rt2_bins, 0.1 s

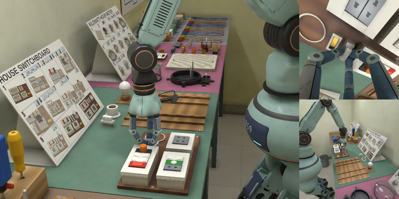R 414 29 54, -2 4 -100, 40 91 3, 12, tips 0 -22 147, 8 5 147, -9 5 146. Base. Camera 613 1020 611, -19 -90 -39, -98 22 -3

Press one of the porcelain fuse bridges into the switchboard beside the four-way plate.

0 128 128 128 128 128 128 220 128 126 127 129 127 127 129 127 129 128 128 128
